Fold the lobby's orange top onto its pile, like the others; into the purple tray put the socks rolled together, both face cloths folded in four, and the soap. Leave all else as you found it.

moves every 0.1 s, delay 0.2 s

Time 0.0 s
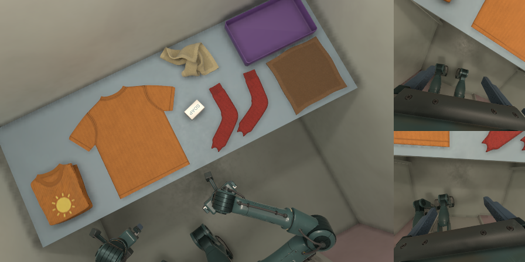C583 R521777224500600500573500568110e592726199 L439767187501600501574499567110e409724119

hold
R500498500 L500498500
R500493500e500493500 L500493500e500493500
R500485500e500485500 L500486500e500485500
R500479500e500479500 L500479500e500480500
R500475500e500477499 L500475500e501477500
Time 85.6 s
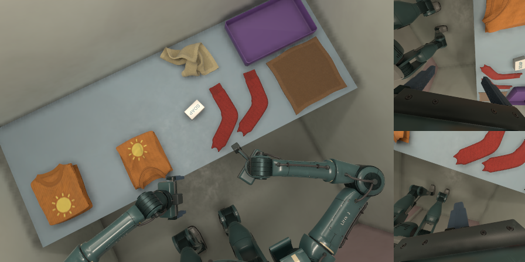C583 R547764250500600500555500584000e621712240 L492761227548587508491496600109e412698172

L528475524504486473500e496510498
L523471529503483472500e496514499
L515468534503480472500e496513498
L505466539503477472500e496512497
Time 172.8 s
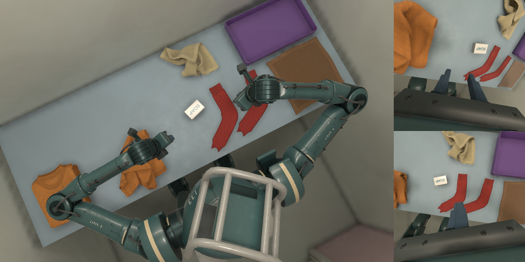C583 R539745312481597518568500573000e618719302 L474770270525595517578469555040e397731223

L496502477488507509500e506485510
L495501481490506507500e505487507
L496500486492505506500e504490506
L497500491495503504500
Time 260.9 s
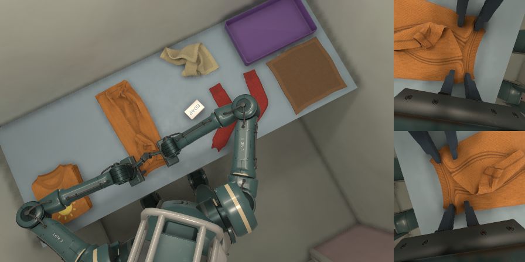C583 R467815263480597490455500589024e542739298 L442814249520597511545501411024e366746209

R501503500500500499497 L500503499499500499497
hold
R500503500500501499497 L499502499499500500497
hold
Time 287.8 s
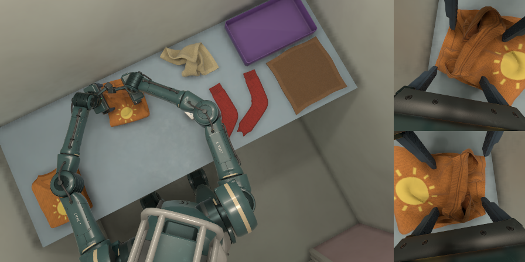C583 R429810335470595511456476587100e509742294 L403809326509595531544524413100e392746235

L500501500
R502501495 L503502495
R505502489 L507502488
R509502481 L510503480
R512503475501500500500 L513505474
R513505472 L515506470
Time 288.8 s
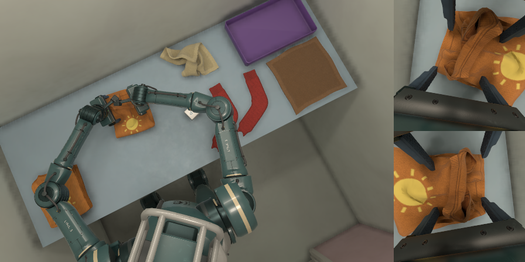C583 R436811320470595511457476587099e523739297 L411809311509594532544525414099e378745224

R515509471 L515510468
R515510471 L515511468
R515510471 L515511468
R515511472 L515512468
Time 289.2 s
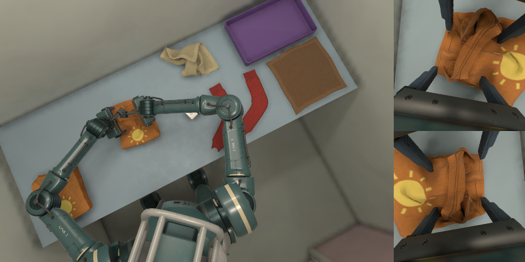C583 R442811308469594511457476587098e530738298 L417809299510594532544525414099e372745218

R516511472 L515512468
R516511471 L515512468
R516512471 L515512468
R516512472 L515512468
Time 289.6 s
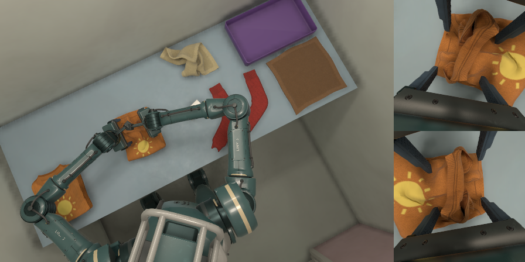C583 R447811296469594510457476587098e535738298 L424809286510594531544524413098e368746213

R517512471 L515512468
R517512471 L515512467
R516512471502500500500 L515512467
R516512472 L514512468
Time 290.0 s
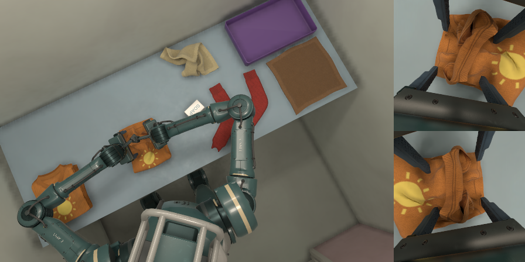C583 R454811283469595510457477587098e539739298 L431810273510594531544524413098e366747209

R517512472 L514512468
R517512472 L514512467
R517512471 L515512468
R516511473 L514511470
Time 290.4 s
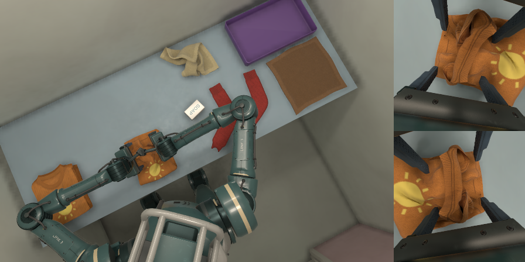C583 R460812271469595510457477587097e541741297 L437810260511595531544523413098e366749207

R514511476502500501500 L512511472
R511510481 L509511478
R509509487 L506510483
R506509493 L503510489
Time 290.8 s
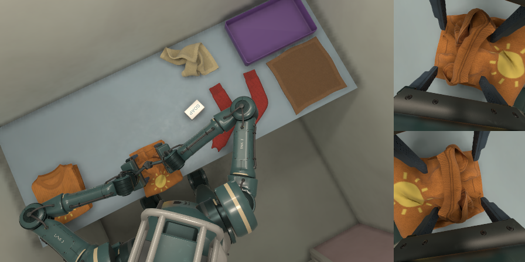C583 R465812260469595509457477587097e542744297 L443810248511595530544523413098e366752207

hold
hold
hold
L499509499
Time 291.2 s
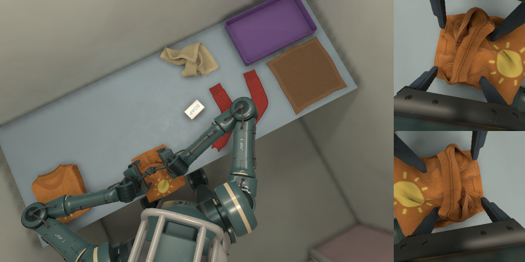C583 R467812257469595509457477587098e541745297 L445810245511595530544523413098e367753207

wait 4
R503508497504500499500 L501508496
R504506494 L502506492503500503500
R504500494 L502500493
R502492497 L501494496
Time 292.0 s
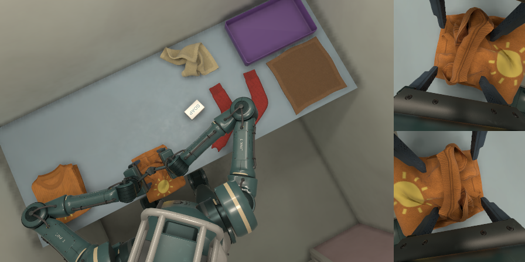C583 R468812256470595511456477587098e540746297 L445810244510595530544523413098e367753208

R500486501503499501500 L500488500
R499482502 L500483502
R499481502 L499481502
R499481502 L499482503
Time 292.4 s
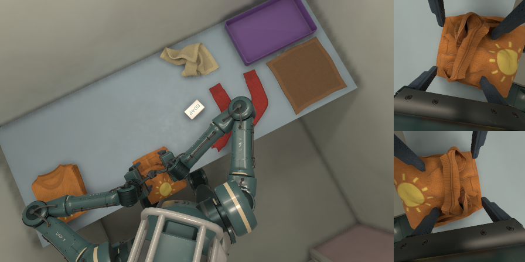C583 R468807255470595512456475586100e540743297 L445806242509594532543525414100e367751209

R499482502 L499483503
R499482502e498483500 L499482502
R499482502e499484500 L499482502
R499482502 L499483502
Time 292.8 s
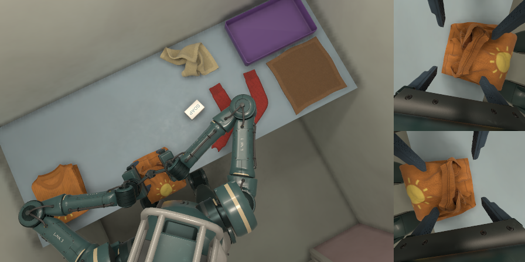C583 R468799256469594513456474586100e540736298 L445798243508594533543526414100e367746210

R499484502 L500485502
R499486501500500499500 L500486502
R499489501 L499489501
R500492501 L499492501
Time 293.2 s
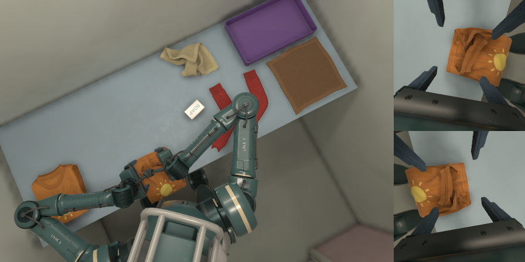C583 R467791256469594513456474586100e540731298 L445790244508594533543526414100e367742211

hold
hold
hold
hold
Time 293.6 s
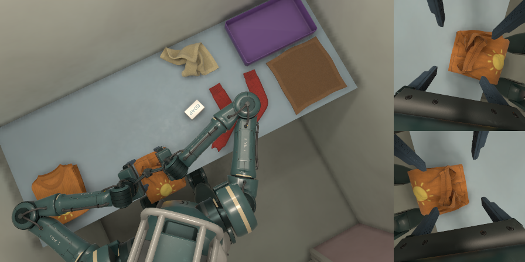C583 R467788257470594513456474586100e540730298 L445787244508594533543526414100e367740211

hold
L500500500 B498499502
B491495508
R500500499 B480490517
B470485526
B461480534
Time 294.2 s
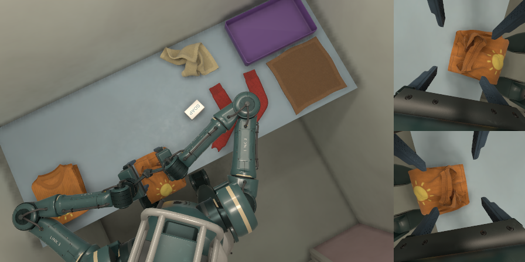C583 R468788255470595512454475585100e541730297 L446787242508594533545526414100e369740206

B454476541
B448472546
B444470550
B442469552
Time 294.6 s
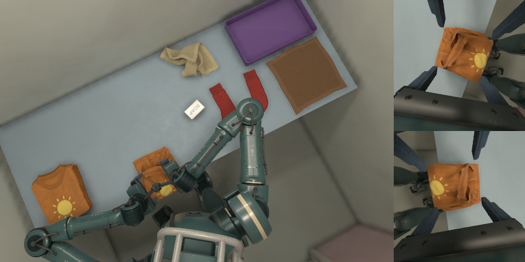C583 R477788241469595509445474580100e545730290 L456787226504594533554526420100e386740179

B442469552
B444469551
B447471548
B452474543
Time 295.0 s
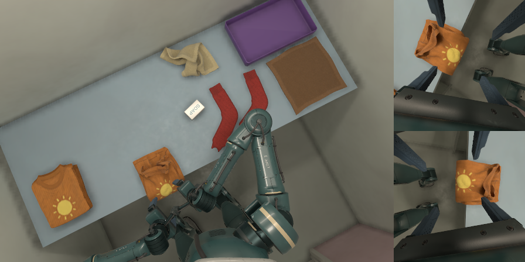C583 R492788222468595504434474570100e551730282 L474787204499594534565526429100e412740147

B459478537
B467483530
B476488522
B485493513
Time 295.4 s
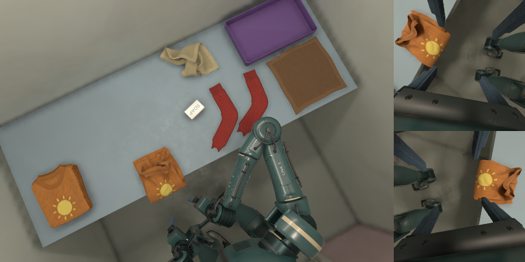C583 R506788210467594500425474561100e557730277 L491787190495594533574526438100e434740127

hold
hold
hold
hold
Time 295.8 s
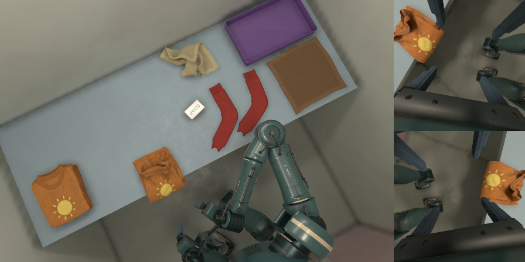C583 R510788207467594499423474559100e558730276 L495787186493594533576526440100e438740123

hold
R495503505503499502506 L492503506501501503505
R489506510506499504500 L484507514502502507500
R484509514509498505500 L477511521503502510500
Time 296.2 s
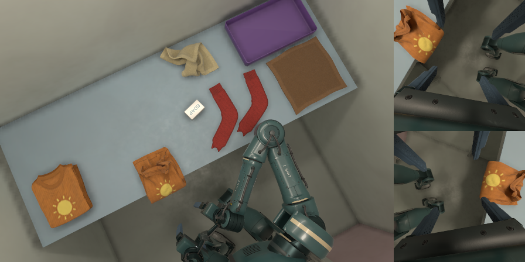C583 R510788207467594499423474559101e558730276 L494787187493594533576527440101e438740123

R480511517511497507500 L472513525503503513500
R480512517512497508500 L470513525504503514500
R482513516512498508500 L472513523504503514500
R485512514512498508500 L476513519504503514500
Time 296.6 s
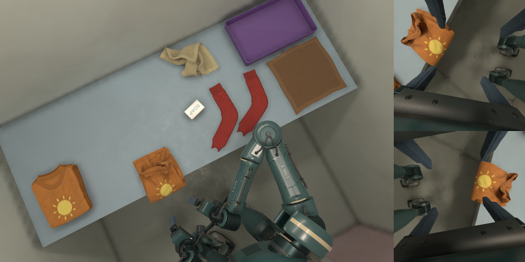C583 R503792214459590511424459551106e556732275 L484792196479590538568541439105e439742126

R487512512511497508500 L479512516505503514500
R491512510510498509500 L483512511506503513500
R494512507509499510500 L487512508508502511500
R495511505508500512500e492514495 L490512506510501510500e502511498
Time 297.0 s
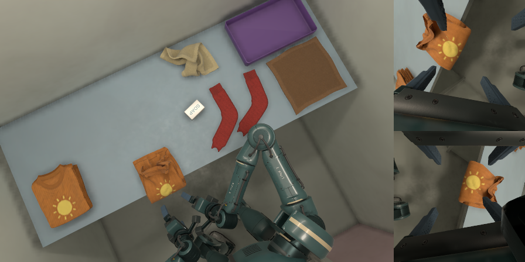C583 R496798220448582525428443539106e553736273 L474798204463581545555558440105e440744128

R495511504507501513500 L491512505511501509500e501511496
R496511504506501513500 L492512504511502509500
R497511504506501513500 L492511504511502509500
R497511504507501514500 L493511504512501509500
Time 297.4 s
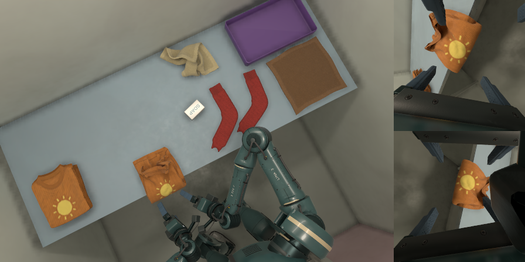C583 R494803223435568534440426531106e550743271 L469803207453568557544574448105e440750127

R498511503507500514500 L493511504512501509500
R498511503506500513500e502524494 L494511503512501509500
R498511503506501513500e508529496 L495510503512502510500
R499511503506501513500e511532494 L496510503511502510500
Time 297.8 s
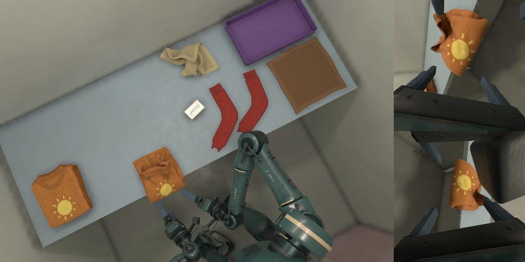C583 R493808224423550540456413523106e550753269 L466808208446550568532587462105e442757124

R501511503506501513500e514531494 L496510502511501509500
R501510503506501512500e514528494 L498510501511501508500
R502509503506501511500e514524494 L499509501509501507500
R502507502504500509500e512518495 L499506501507501506500
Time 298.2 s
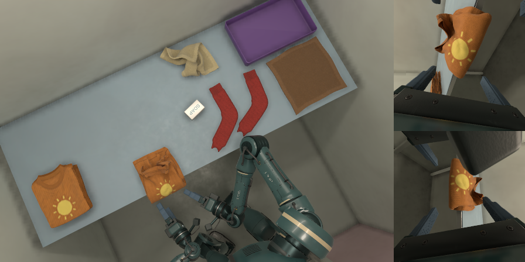C583 R493813226416530545474405514106e555766266 L464813209442530576518595477105e445765124

R501505501503500506500e509513496 L500504501505501504500
L500503500503501502500
R500500500
hold
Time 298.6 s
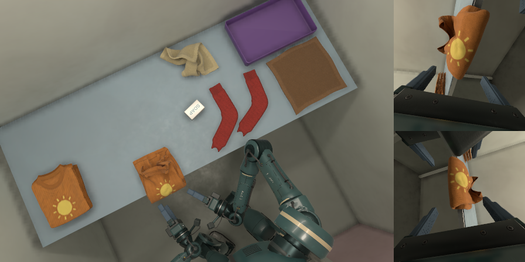C583 R494816226413518547484402508106e559772264 L464815210441518579511598486105e446768125

hold
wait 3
L499499500
hold
hold
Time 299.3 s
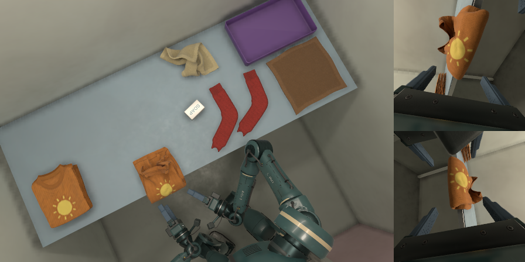C583 R494816226413518547484402508106e559772264 L464815210441517579510598486105e446768124

hold
R499500500500500501500 L500500501
R497500502 L498500503501500501500
R496500503501500501500e504502500 L497500505
R495500504501500501500e505503500 L497501505501500501500
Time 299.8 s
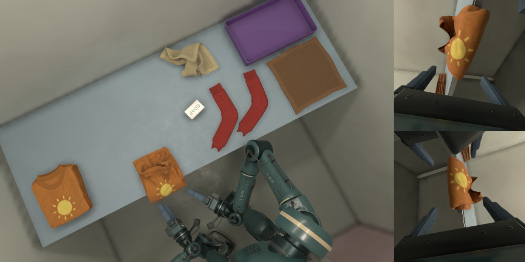C583 R493816227413517547485401508106e559772264 L463815210441516579510599487105e446768125

R496501503501500501500e504503500 L497500504
R495500503501500502500e503502500 L497500504501500501500
R495500503e503502500 L497500505
R495500503500500501500e503501501 L498501505501500501500
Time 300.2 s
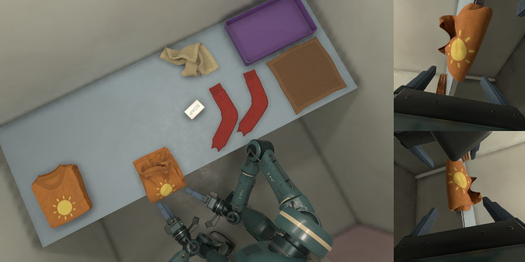C583 R491816228413514547487401507106e561773264 L462815212441515579508599488105e447768126

R495500503501500501500e503502500 L497500504
R495500503501500502500e503502500 L497500504502500501500
R496500503e503502500 L497500504
R496500503500500501500e503501500 L497500504
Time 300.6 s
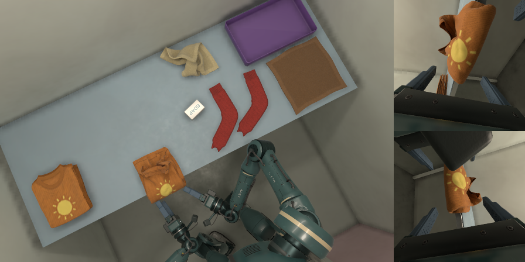C583 R489816229413512547489401506106e562774264 L460815214441512579507599490105e447768127

R495500503501500501500e503502500 L496499504501500501500
R495500503501500501500e502502500 L496500505
R495500504501500501500e502501500 L497501505501500501500
R495499503501500502500 L497500505
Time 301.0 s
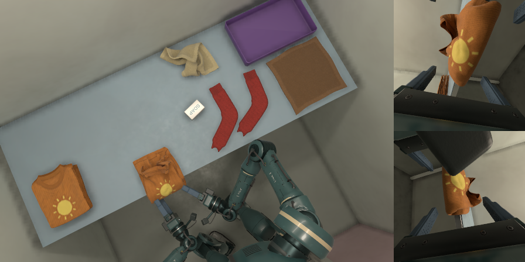C583 R487816231412510547491401505106e563775264 L459815216440510580506599491105e447768128

R496500503 L498500504501500501500
R495500503500500501500 L498500504502500501500
R495500503500500501500 L497500504
R495500503501500502500 L496500505
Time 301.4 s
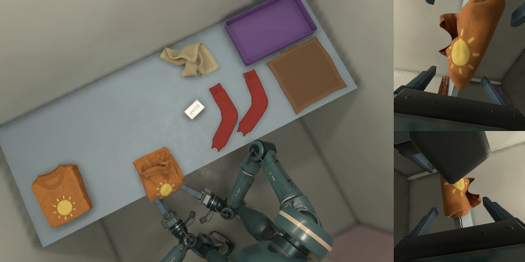C583 R485816232412508547493400504106e563775264 L458815218440508580505600493105e448769129

R495500503 L497500505501500501500
R495500503 L497500504
R495499503500500501500 L497500504501500501500
R495500503501500502500 L497500504
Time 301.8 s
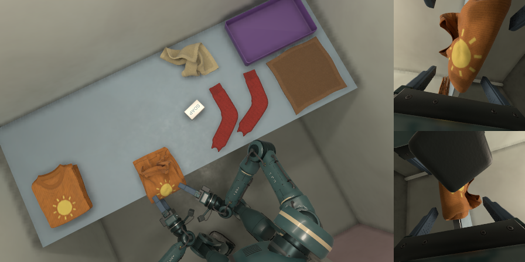C583 R483816234412506547495400503106e562775264 L456815220440506580503600495105e448769130

R495500503 L497500504501500501500
R496500503501500501500 L497500504502500501500
R497499502 L498500504
hold
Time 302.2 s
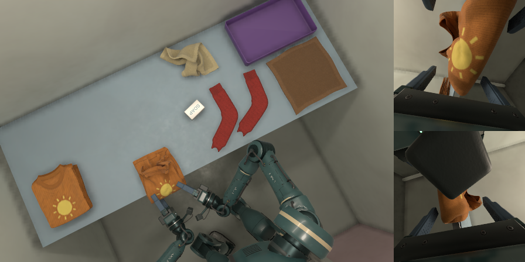C583 R481816235412504547497400502106e561775263 L455815222440504580502600497105e449769131

hold
R500501500500500500460 L500500499500500500460
R500500500500500500460 L500500499500500500460
R500500500500500500460 L500500500500500500460
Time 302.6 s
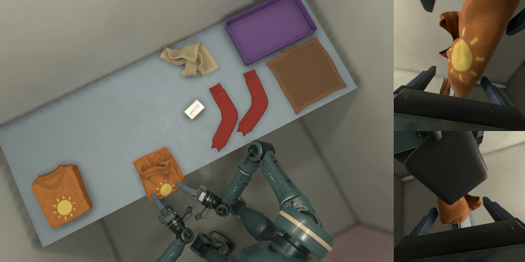C583 R480816235412503547497400501102e561775263 L455815222440503580502600497103e449770131

R500500501500500500460 L500500500500500500460
R500500501500500500460 L500500500500500500460e499498503
R500500500500500500460 L500500500500500500460
R500500500500500500460 L500500501500500500460
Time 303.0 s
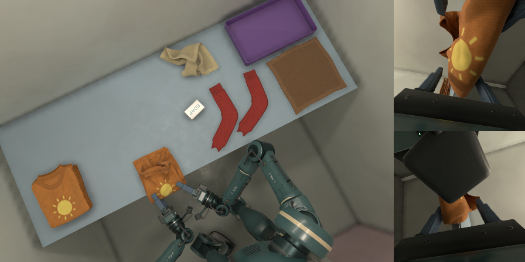C583 R480816235412503547497400502066e561775264 L455815222440503580502600497067e449769131

R500500500500500500460 L500500500500500500460
R500500500500500500460 L500500500500500500490
R500500500500500500490 L500500500500500500490
R500500500500500500490 L500500500500500500490
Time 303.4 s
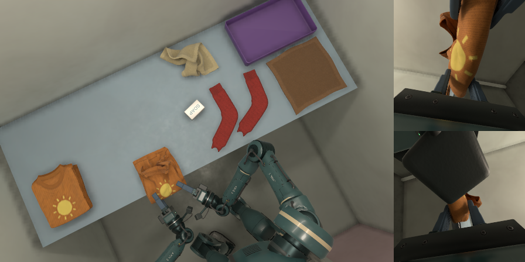C583 R480816235412503547497400502030e561775264 L455815222440503580502600497031e449769132

R500500500500500500490 L500500500500500500490
R500500500500500500490 L500500500500500500490
R500500500500500500490 L500501500500500500490
R500500500500500500491 L500501500499500500492
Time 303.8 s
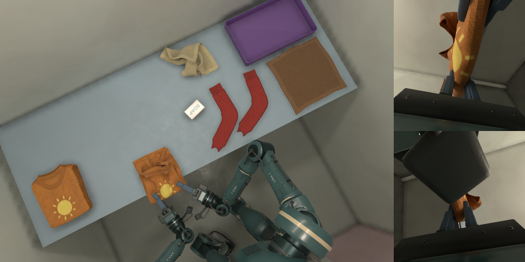C583 R480816235412503547497400502019e561775264 L455815222440503580502600498016e449769132

R500500500500500500493 L500502499499500500492
R500500500500500500494 L500502499499500499493
R500500500500500500495 L500502499499500499493
R500500500500500500495 L500502499499500500494
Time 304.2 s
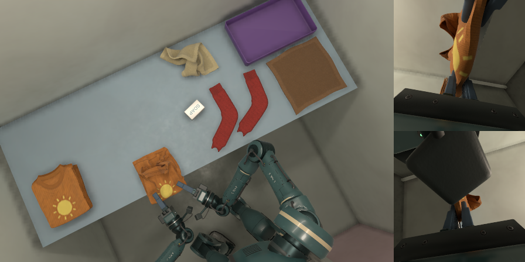C583 R480816235412503547497400502010e561775264 L455815222440503580502600498013e449769132

R500500500500500500495
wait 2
L500501499
R500499501
hold
R500499500 L499501500
